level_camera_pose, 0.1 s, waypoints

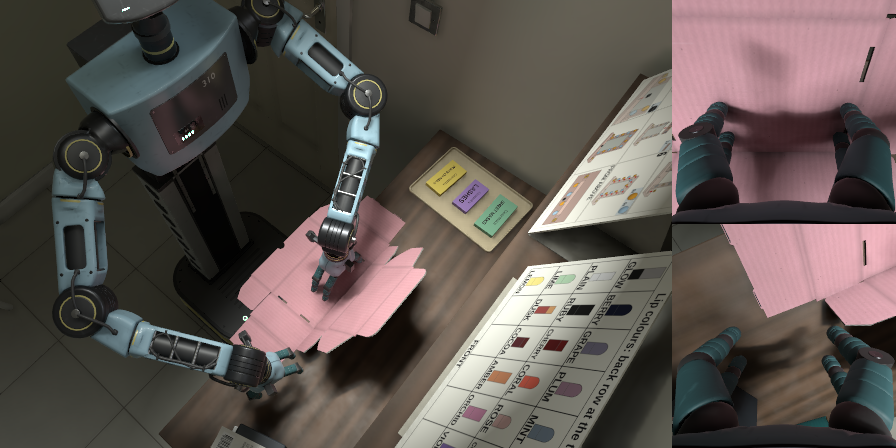R -152 1248 272, 14 98 13, 86 -19 47, 89, tips 19 -53 131, 19 53 131, -19 53 131, -19 -53 131. L -13 1298 537, 0 100 0, 65 0 76, 112, tips 19 66 130, 19 -67 131, -19 -66 130, -19 67 131. Base. Camera 2151, -1 89 46, 100 1 0
R462812318514598513586481547089t500500500i500500500m500500500r500500500 L497824384500600500565500576112t500500500i500500500m500500500r500500500 B500500500

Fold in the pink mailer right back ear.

R472819312498599511565493576090m500501500 L497826384500600500565499576102t499497502i500502500r500498501
